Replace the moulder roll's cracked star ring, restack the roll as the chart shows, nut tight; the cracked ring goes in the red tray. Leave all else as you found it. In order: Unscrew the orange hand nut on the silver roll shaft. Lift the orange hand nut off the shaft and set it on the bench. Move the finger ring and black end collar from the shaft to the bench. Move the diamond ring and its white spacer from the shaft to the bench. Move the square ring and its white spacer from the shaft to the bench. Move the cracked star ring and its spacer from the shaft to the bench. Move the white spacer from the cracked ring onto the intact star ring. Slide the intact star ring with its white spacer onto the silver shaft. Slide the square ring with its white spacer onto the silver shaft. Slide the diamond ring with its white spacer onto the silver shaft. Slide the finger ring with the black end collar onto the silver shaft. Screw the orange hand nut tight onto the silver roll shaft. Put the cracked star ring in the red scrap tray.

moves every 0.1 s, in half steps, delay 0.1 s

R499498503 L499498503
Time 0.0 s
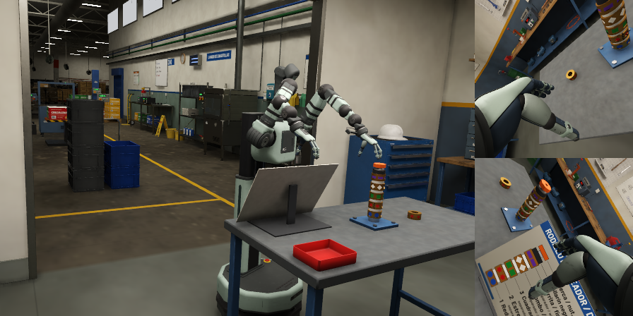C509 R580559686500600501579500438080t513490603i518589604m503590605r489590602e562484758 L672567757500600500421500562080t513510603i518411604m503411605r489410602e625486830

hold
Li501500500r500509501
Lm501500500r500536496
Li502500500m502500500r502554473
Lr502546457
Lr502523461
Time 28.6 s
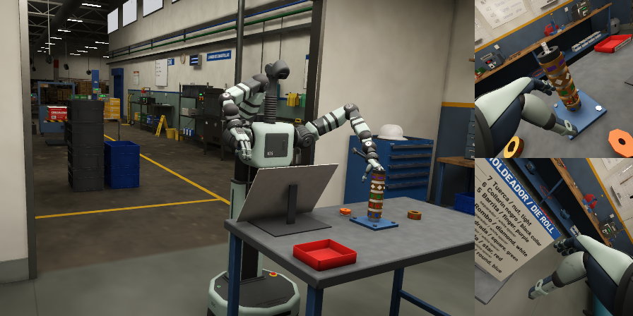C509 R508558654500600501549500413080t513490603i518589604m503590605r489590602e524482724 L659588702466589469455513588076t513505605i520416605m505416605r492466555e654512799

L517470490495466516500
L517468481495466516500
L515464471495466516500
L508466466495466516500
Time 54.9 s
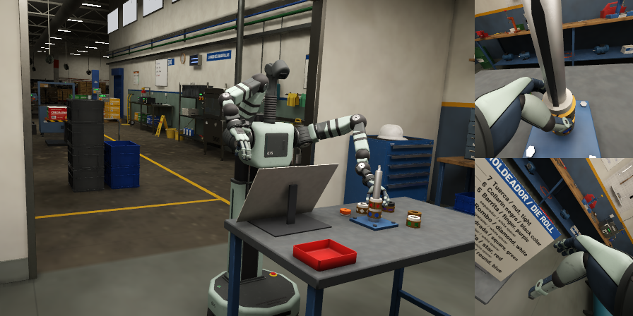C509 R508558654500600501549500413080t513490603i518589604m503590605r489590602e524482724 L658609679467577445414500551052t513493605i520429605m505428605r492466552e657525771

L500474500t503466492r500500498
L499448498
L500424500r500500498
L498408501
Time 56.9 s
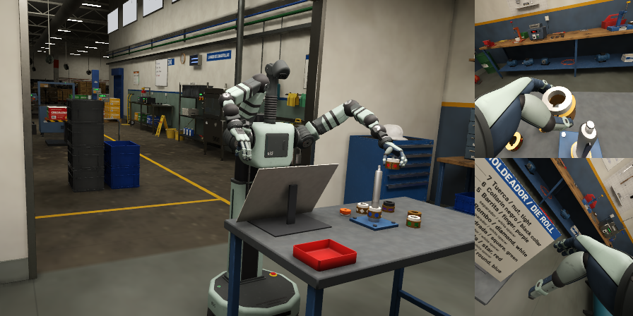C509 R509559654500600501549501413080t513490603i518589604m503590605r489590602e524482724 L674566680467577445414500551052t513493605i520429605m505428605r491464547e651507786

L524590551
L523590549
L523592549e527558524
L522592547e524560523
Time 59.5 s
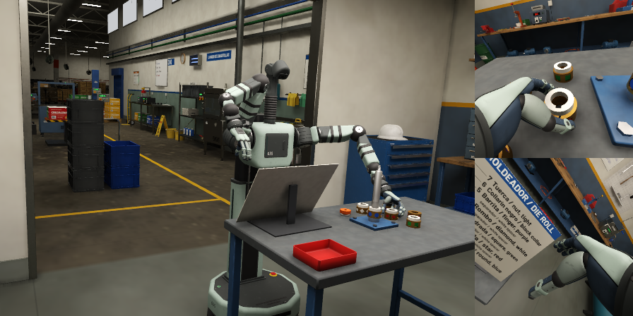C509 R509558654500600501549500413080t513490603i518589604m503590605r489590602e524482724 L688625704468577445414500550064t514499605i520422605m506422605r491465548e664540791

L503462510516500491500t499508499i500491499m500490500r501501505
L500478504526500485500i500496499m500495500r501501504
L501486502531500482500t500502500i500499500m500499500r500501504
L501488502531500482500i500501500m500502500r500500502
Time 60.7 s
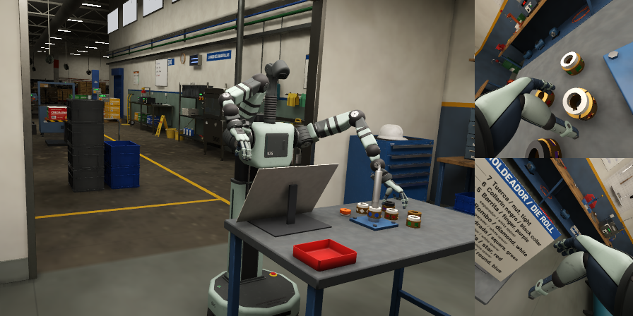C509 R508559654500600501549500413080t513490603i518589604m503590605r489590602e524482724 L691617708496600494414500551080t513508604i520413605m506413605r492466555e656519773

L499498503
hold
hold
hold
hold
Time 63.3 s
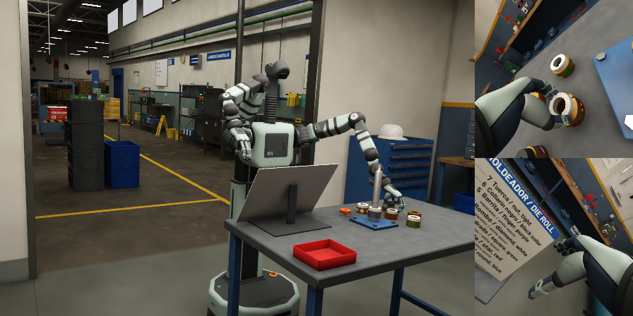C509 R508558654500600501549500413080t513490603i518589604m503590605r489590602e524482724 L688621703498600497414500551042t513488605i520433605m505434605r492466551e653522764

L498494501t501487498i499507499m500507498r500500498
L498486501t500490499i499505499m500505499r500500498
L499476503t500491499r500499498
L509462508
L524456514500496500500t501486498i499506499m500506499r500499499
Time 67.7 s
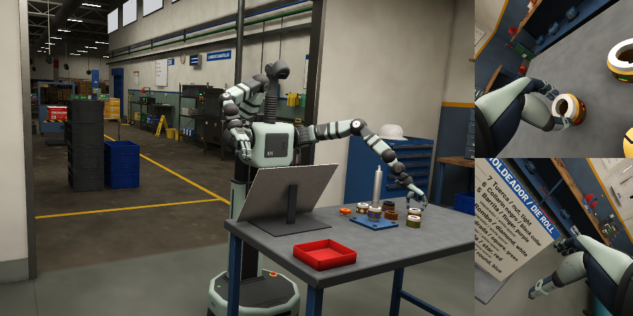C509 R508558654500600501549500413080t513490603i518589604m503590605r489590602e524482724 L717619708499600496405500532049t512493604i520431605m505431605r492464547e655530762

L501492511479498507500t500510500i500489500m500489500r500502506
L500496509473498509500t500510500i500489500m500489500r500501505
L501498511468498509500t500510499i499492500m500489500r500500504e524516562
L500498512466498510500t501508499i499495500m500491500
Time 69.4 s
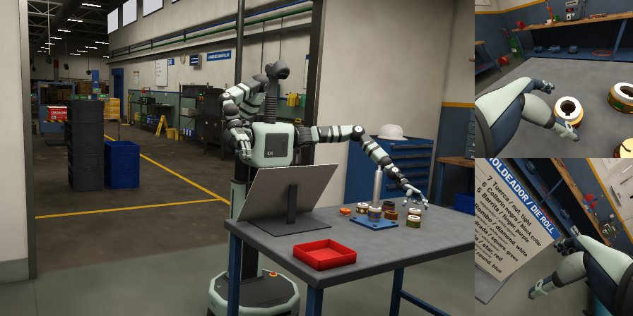C509 R508558654500600501549500413080t513490603i518589604m503590605r489590602e524482724 L718618713483577438403500526080t513511603i520411604m505411605r492466555e664541793

L494530485t500490501i500508501m500508500
L494536481t500489501i500510500m500511500
L493534483t500489500i500510500m500511500
L493524488t500490500i500510500m500511500
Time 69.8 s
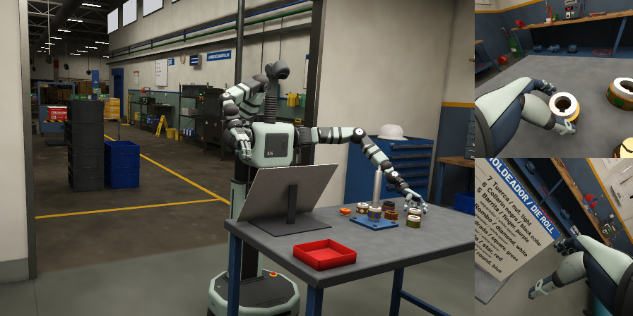C509 R509558654500600501549500413080t513490603i518589604m503590605r489590602e524482724 L718624710483577438403500526069t513501605i520420606m505418605r492466555e665544788

L495512496499500498500t500490500i500511500m500511500
Lt500503500i500511500m500512500
Lt500494500i499500500m500502500
Lt500480499i499504500m500506499r500500498
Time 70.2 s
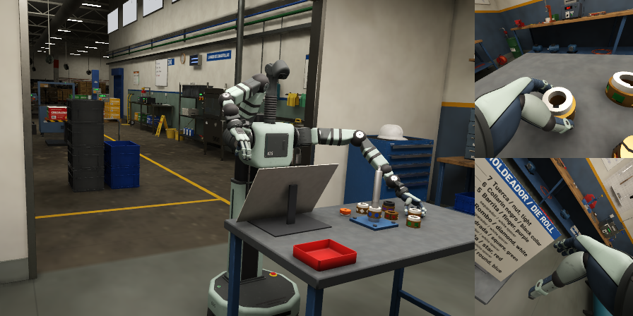C509 R508558654500600501549500413080t513490603i518589604m503590605r489590602e524482724 L717628708484576438403500526055t513497605i520430606m505429606r492466555e664547786

Lt501466495i499509499m500510497
Lt502466494i499512499m500513497r500500498
Lt502467493i499515498m500516496r500500498
Lr500500498
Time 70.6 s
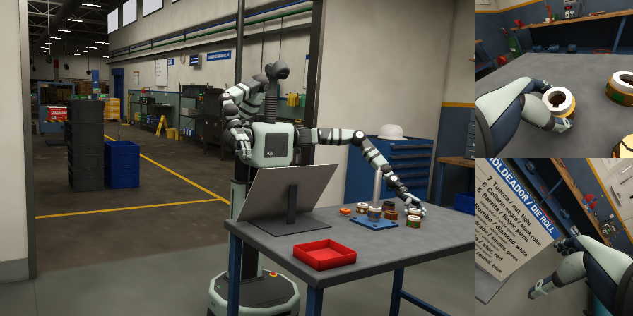C509 R508558654500600501549500413080t513490603i518589604m503590605r489590602e524482724 L717628708483577438403500526052t513494605i520430606m505429605r492466552e664547786

Lr500500498
L500496500r500500498
L500494500
L498484501r500500498
L498470501
L495446498
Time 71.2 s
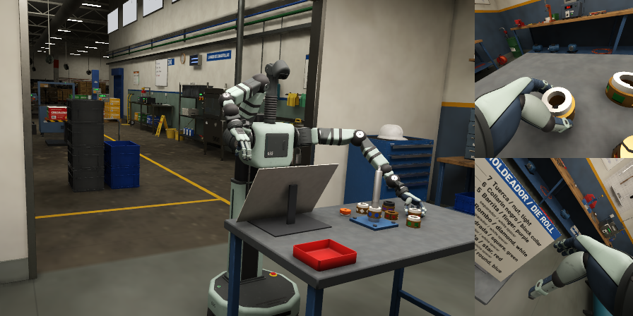C509 R509559654500600501549501413080t513490603i518589604m503590605r489590602e524482724 L717627708483577438403500526052t512494605i520430606m505429605r492466550e664546786

L486424496t505467493r500499498
L470404492500504500500
L454398487502508499500
L439404482502510499500
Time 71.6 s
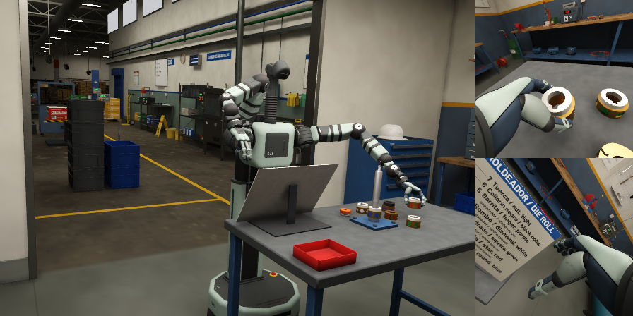C509 R509558654500600501549500413080t513490603i518589604m503590605r489590602e523482724 L713611707483577438404500527052t512494605i520430606m505428605r492465548e664538792

L430414478502510499500r500499499
L426418475502512499500e489462520
L424418476502512499500e488464516
L424416476502512499500e486462508
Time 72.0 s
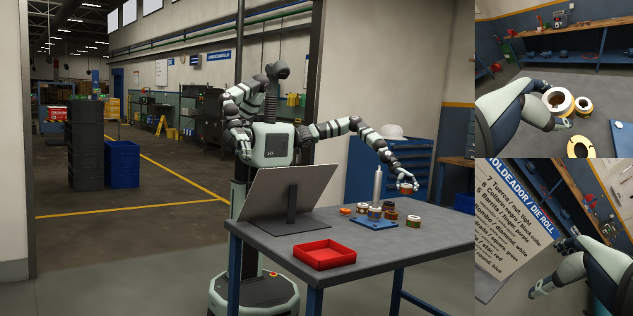C509 R509558654500600501549500413080t513490603i518589604m503590605r489590602e524481724 L697592701478578441407501536052t513494605i520430606m505428605r492464547e661526799

L423416474502510499500
L423416474502510499500
L424418476503512501500
L424418476503512501500
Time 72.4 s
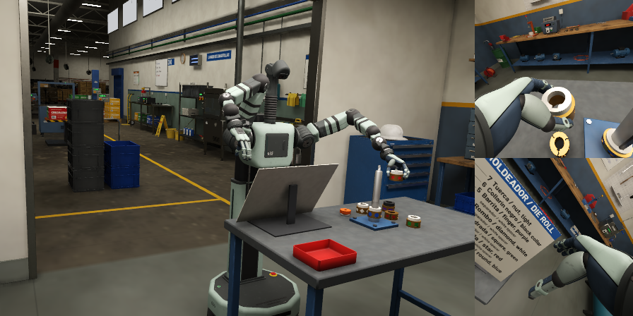C509 R509558654500600501549500413080t513490603i518589604m503590605r489590602e524482724 L684578697475579444409501542052t513494605i520430606m505428605r492464547e658519800

L427420477502512499500
L435426479502510499500
L444438483502508499500
L459456489500506500500
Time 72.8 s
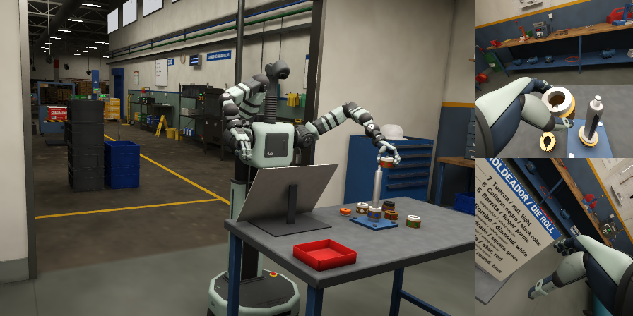C509 R508558654500600501549500413080t513490603i518589604m503590605r489590602e524482724 L670563692471580447413500549052t513494605i520430606m505428605r492464547e653509798

L474472494
L487484498500502500500
hold
hold
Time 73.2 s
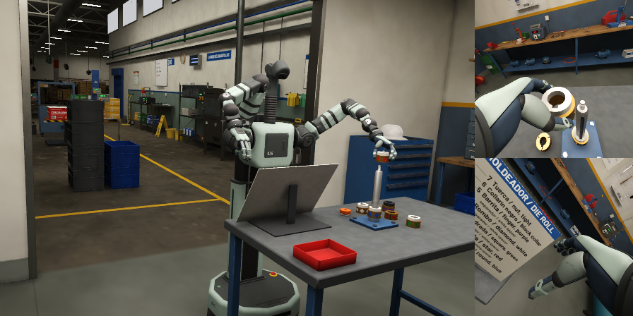C509 R509558654500600501549500413080t513490603i518589604m503590605r489590602e524482724 L665558690469580448414500551052t513494605i520430606m505428605r492464547e650505797

hold
L497494502
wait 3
L492496493
L486496483
L476496465500502500500
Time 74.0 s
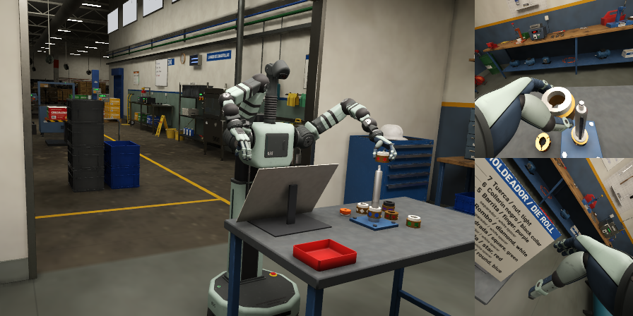C509 R509558654500600501549500413080t513490603i518589604m503590605r489590602e524482724 L664558688469580448414500551052t513494605i520430606m505428605r492464547e650504795

L469496453
L468502456499502498500
L474510466
L486522483
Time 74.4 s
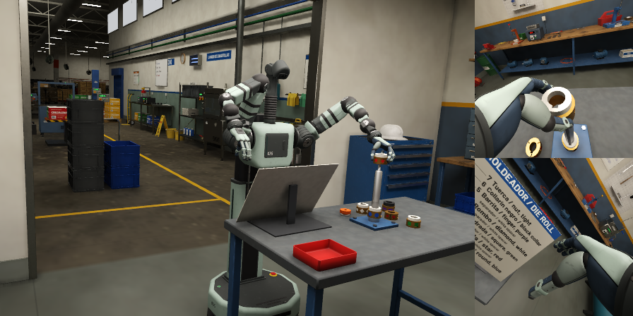C509 R508559654500600501549500413080t513490603i518589604m503590605r489590602e524482724 L659560680469580448415500552052t513494605i520430606m505428605r492464547e648502787

L495532496
L500532504
L500526504
L498524504
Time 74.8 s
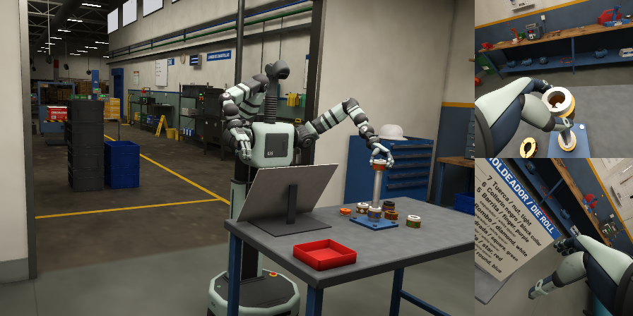C509 R509558654500600501549500413080t513490603i518589604m503590605r489590602e524482724 L658566679469580448415500552052t513494605i520430606m505428605r492464547e649504783

L497526502
L497528502
L499530503
L498534504
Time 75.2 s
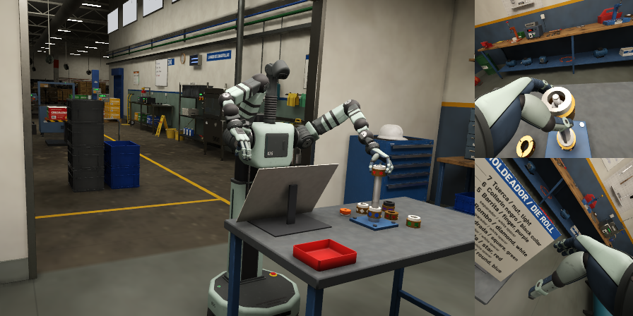C509 R508558654500600501549500413080t513490603i518589604m503590605r489590602e524482724 L658573678469580448415500552052t513494605i520430606m505428605r492464547e650507782

L498536501
L497546502
L499556503
L499570503e519542477
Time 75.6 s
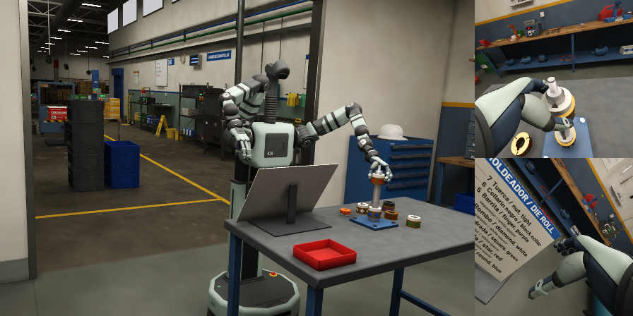C509 R508558654500600501549500413080t513490603i518589604m503590605r489590602e524482724 L658583678469580448415500552052t513494605i520430606m505428605r492464547e652510779

L499580503
L499578503
L498570501
L498552504
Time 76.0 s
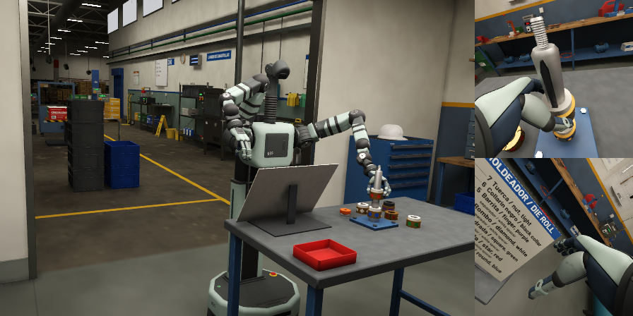C509 R509558654500600501549500413080t513490603i518589604m503590605r489590602e524482724 L658600678469580448415500552052t513494605i520430606m505429605r492464547e656519775

L498536504
L498522501
L498516501
hold
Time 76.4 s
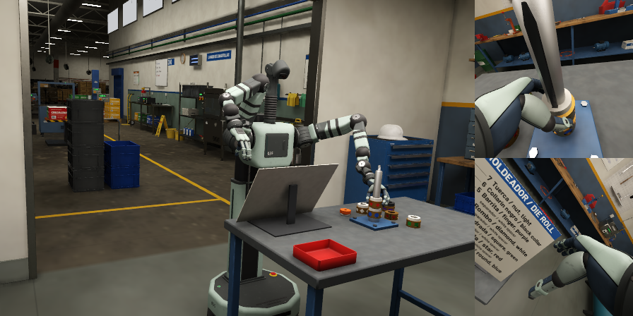C509 R508558654500600501549500413080t513490603i518589604m503590605r489590602e524482724 L658608679469580448415500552052t513494605i520430606m505428605r492464547e657524771

L497498502
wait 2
L498500501t501483499i499508500m500508499
L498498501t500501500i500501500m500501500
Li500499500m500499500
L497498502i500499500
Lt500499500i500499500m500499500
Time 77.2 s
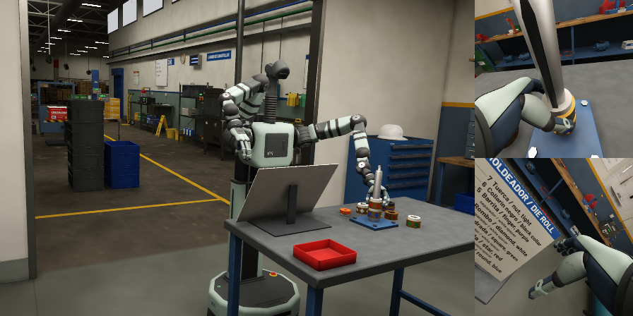C509 R508558654500600501549500413080t513490603i518589604m503590605r489590602e524482724 L658609678469580448414500552056t513496605i520428606m505427605r492464547e657525770

L498496504t500501500i500499500m500499500
L503496510t500504500i500495500m500495500
L508494518t500508500i500491500m500491500r500501504
L521488534t500508500i500489500m500489500r500503505
L536484544t500508500i500490500m500489500r500502506
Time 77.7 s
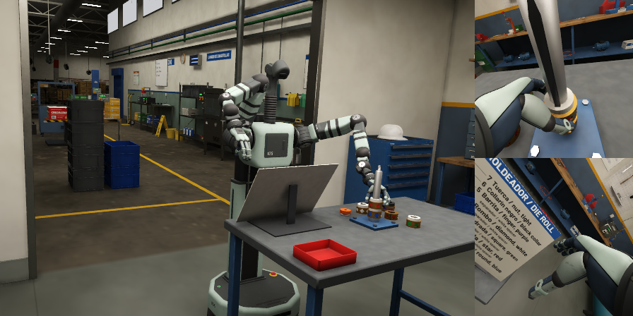C509 R508559654500600501549500413080t513490603i518589604m503590605r489590602e524482724 L659608681469580448415500552068t513501605i520421606m505420606r492465548e658524775

L557490539t500508498m500492499r500501505
L576498524498498501500t500506499i500496499m500495500r500500504
L589506507497496502500m500498500
L597510496497494502500
